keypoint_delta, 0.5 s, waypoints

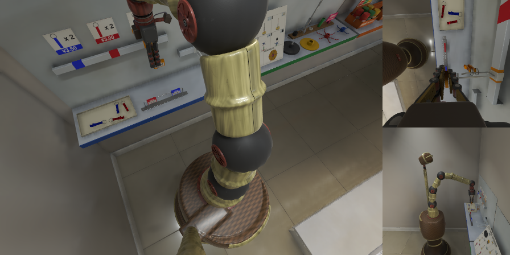R -158 528 584, -1 100 2, -43 -2 90, 9. Base. Camera 825, 0 89 45, 100 0 0

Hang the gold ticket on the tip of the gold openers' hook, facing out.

R492475518498500502502500494 B501501500
